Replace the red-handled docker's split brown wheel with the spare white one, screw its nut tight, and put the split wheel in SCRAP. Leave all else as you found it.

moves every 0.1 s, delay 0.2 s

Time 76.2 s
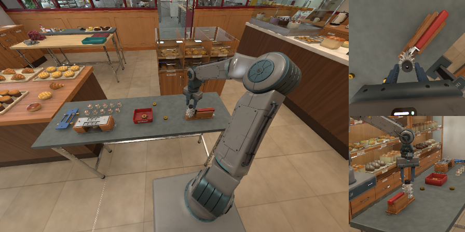C548 R525634393500600500588500452043e563542321

R500500500500453500500
R500500500500469500500
R500500500500485500460
R500500500500495500460
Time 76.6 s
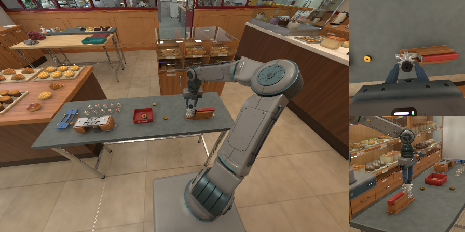C548 R525634393500600500596500527043e570546323

R500500500500499500463
hold
R500500500500502500500
R500500500500513500500
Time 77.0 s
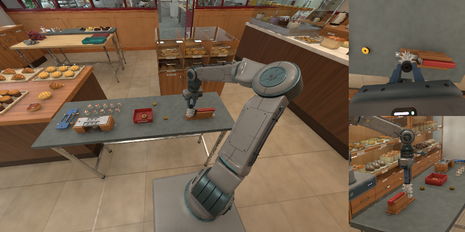C548 R525634393500600500595500531029e570547323

R500500500500528500500
R500500500500543500500
R499500500500553500500e483489496
R499500500500558500500
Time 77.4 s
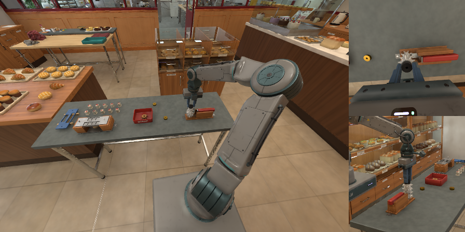C548 R526634393500600500600500495029e566544322

R500501500500560500500
R499501500500560500500
R499501500500560500500
R499501500500559500500
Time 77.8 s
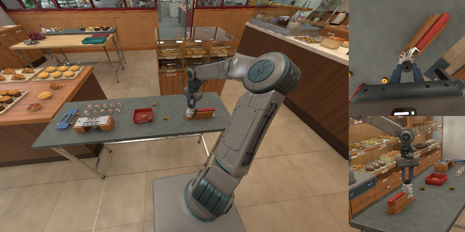C548 R526634393500600500553500415029e558539320

R499501500500559500500
R499501500500559500500
R499501500500560499500e485496498
R499501500500560499500
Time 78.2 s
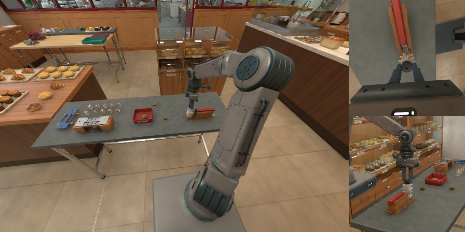C548 R526634393500600500471500404029e550536318

R499501500500560500500
R499501501500559500500
R499502501500559499500
R499502501500560499500
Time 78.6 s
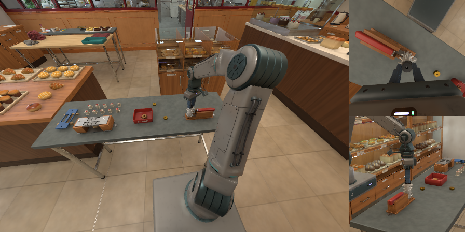C548 R526633393500600500413500450029e543534318

R500502500501560499500
R500502500501560499500
R500502500500559499500
R500502500500559500500e492499501
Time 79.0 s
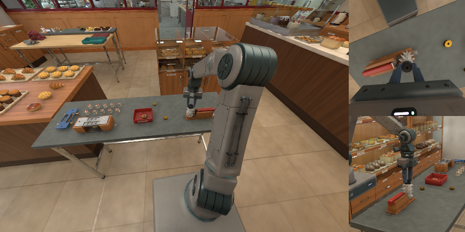C548 R525633393500600500406500534029e537533317

R500502500500560500500
R500502500500560500500
R500502500500559499500
R501502500500559499500
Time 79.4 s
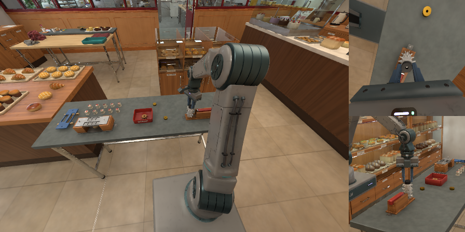C548 R525634393500600500474499597029e533533317

R501502500500560500500
R501502500499560500500
R501502499499560499500
R500502499499559499500
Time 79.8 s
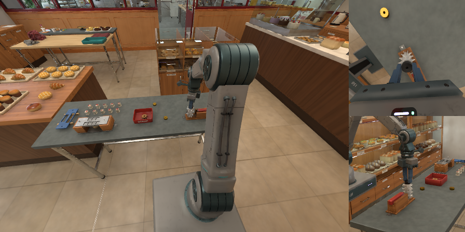C548 R525634394500600500556500583029e528532316

R500503499500555500500e493501501
R500502499499543500500
R500502499499529500500
R500502499499515500500
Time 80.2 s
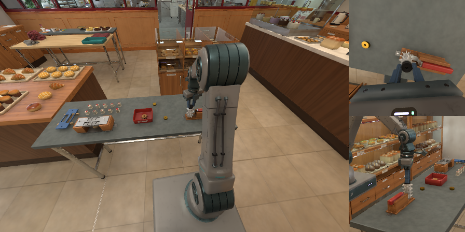C548 R525634394500600501595500531029e524533316

hold
hold
R500502499499499500515
hold
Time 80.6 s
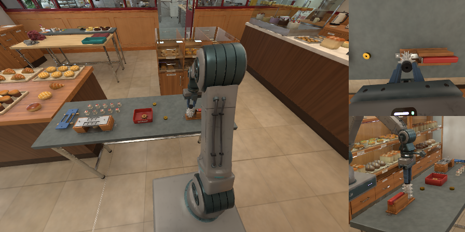C548 R525634394500600501598500518031e523533316

hold
hold
R500500500500497500500
R500500500500486500500
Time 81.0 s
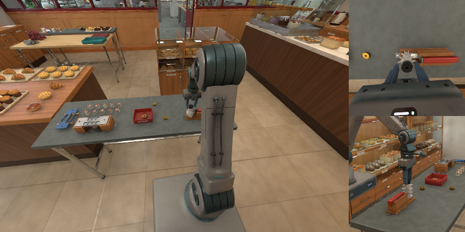C548 R525634393500600500598500518044e523533317

R500500500500472500500
R500500500500456501500
R500500500500444501500
R501500500500439501500
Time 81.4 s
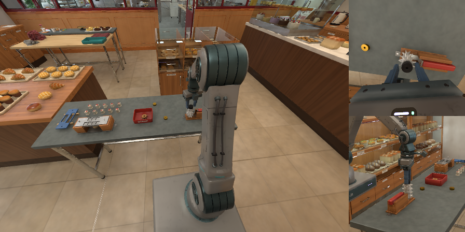C548 R525634393500600500579500562044e525533317

R500500500500439500500
R500500500500439500500
R500500500500438501500
R501500500500438501500e516501501
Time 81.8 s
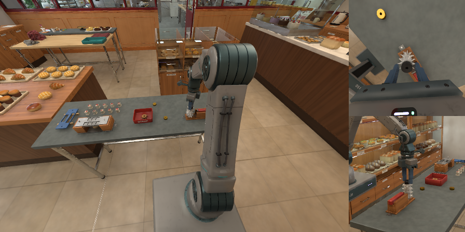C548 R525634393500600500513500599044e530533317

R501500500500439501500
R500499500500439500500
R499499500500438500500
R499500500500438500500
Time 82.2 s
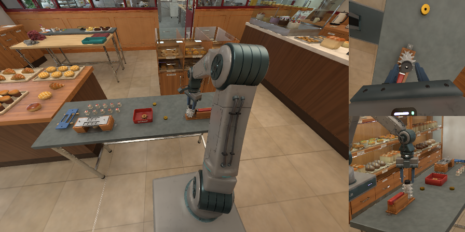C548 R525634393500600500423500564044e535533317

R501500500499439501500
R500500500499439501500
R500500500500439500500e516503502
R500500500501438500500
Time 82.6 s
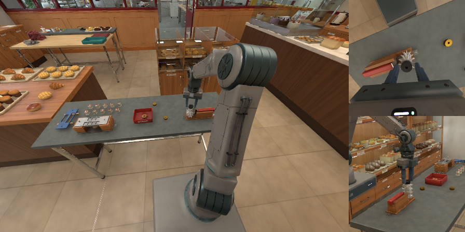C548 R525634393500600500400500492044e540534317

R501500500500438501500
R500500500500439500500
R500500500500439500500
R500499500500438500500
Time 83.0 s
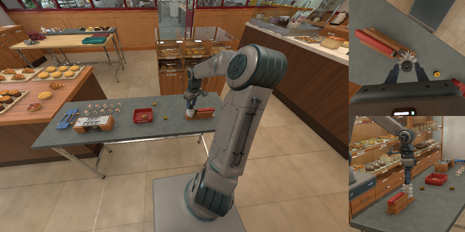C548 R525634393500600500452500412044e547535318

R500500500500438500500
R500500500500439501500e521509504
R500500500500439501500
R501500500500439500500
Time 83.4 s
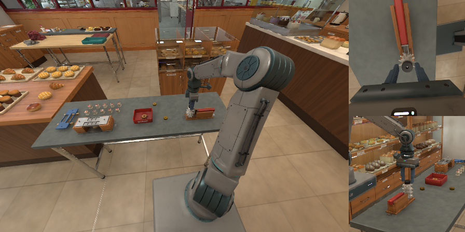C548 R526634393500600500538500408044e554537319

R500500500500438500500
R499500500500438500500
R500500500500440500500e524515506
R500500500500445500500
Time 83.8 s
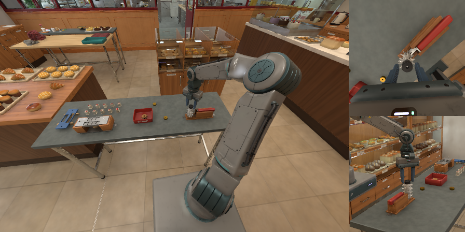C548 R525634393500600500592500461044e563542321

R500499500500453500500
R500500500500469500500
R500500500500485500460
R500500500500495500460
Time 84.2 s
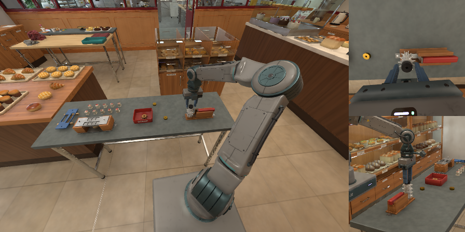C548 R525634393500600500596500528044e570547323

R500500500500499500460
hold
R500500500500503500500
R500500500500513500500
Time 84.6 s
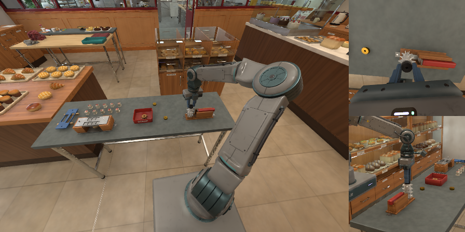C548 R525634393500600500595500531029e571547323

R500500500500527500500
R500500500500543500500
R499500500500554500500
R499500500500558500500
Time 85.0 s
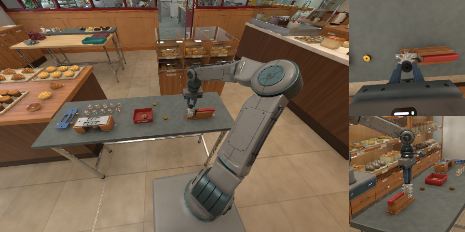C548 R526634393500600500599500485029e566544322

R500501500500559500500
R499501500500560500500
R499501500500560500500
R499501500500559500500e483493497
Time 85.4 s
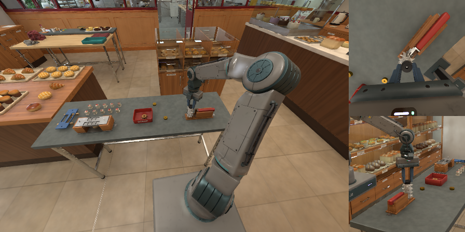C548 R526634393500600500562500421029e557539320

R499501500500559500500
R499501500500560500500
R499501500500560499500
R499501500500559499500
